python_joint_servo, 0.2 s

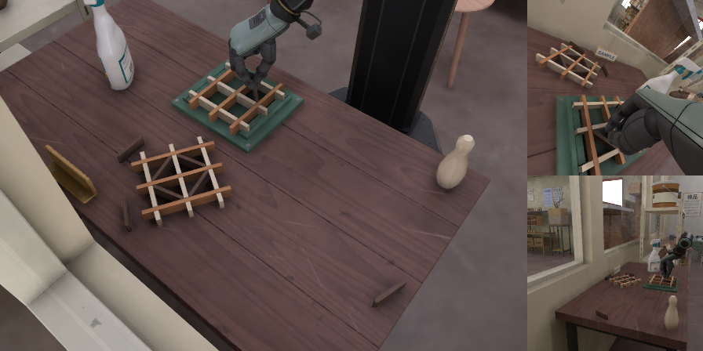R joints 10 -5 109 -25 -77 42, 498 -147 75, -3 0 -100, 60 -80 -1, 0, tips 20 53 146, 32 64 150, 6 61 149, -14 51 68. Torso joints 719. Base. Camera 1151 296 777, -50 -33 -80, -52 85 -2
arm.servo_j([0.178, -0.092, 1.895, -0.439, -1.345, 0.736])
arm.gripper.move(0.000)
arm.move_thumb(0.020, 0.053, 0.146)
arm.move_index(0.032, 0.064, 0.150)
arm.move_middle(0.006, 0.061, 0.149)
arm.move_ring(-0.014, 0.051, 0.068)
torso.move(0.719)
base.move(0.000, 0.000, 0.000)

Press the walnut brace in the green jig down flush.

arm.servo_j([0.204, -0.070, 1.846, -0.383, -1.359, 0.712])
arm.move_thumb(0.019, 0.052, 0.146)
arm.move_index(0.033, 0.064, 0.150)
arm.move_middle(0.007, 0.062, 0.150)
arm.move_ring(-0.013, 0.050, 0.072)
